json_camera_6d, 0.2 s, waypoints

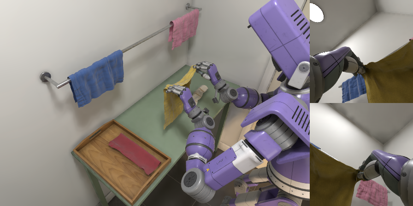R 217 -186 1115, -78 -39 50, -5 -75 -66, 0, tips 16 40 125, 22 52 126, 4 48 126, -12 47 122. L 76 -66 988, -78 -39 50, 5 75 66, 0, tips 16 -45 125, 22 -55 127, 3 -48 126, -12 -47 122. Base. Camera 972, -2 -74 -68
{"right": {"position": [0.217, -0.186, 1.115], "rotation": [-0.629, 0.532, -0.568, -0.046, -0.754, -0.656], "gripper": 0.000, "thumb": [0.016, 0.040, 0.125], "index": [0.022, 0.052, 0.126], "middle": [0.004, 0.048, 0.126], "ring": [-0.012, 0.047, 0.122]}, "left": {"position": [0.076, -0.066, 0.988], "rotation": [0.627, -0.534, 0.567, 0.046, 0.752, 0.658], "gripper": 0.000, "thumb": [0.016, -0.045, 0.125], "index": [0.022, -0.055, 0.127], "middle": [0.003, -0.048, 0.126], "ring": [-0.012, -0.047, 0.122]}, "base": [0.000, 0.000, 0.000]}

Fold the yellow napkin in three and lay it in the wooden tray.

{"right": {"position": [0.217, -0.186, 1.115], "rotation": [-0.629, 0.532, -0.567, -0.046, -0.753, -0.656], "gripper": 0.000, "thumb": [0.016, 0.058, 0.119], "index": [0.020, 0.041, 0.122], "middle": [0.005, 0.042, 0.123], "ring": [-0.012, 0.048, 0.122]}, "left": {"position": [0.076, -0.066, 0.987], "rotation": [0.627, -0.535, 0.567, 0.047, 0.752, 0.658], "gripper": 0.000, "thumb": [0.017, -0.063, 0.119], "index": [0.020, -0.043, 0.122], "middle": [0.005, -0.043, 0.123], "ring": [-0.012, -0.047, 0.122]}, "base": [0.000, 0.000, 0.000]}
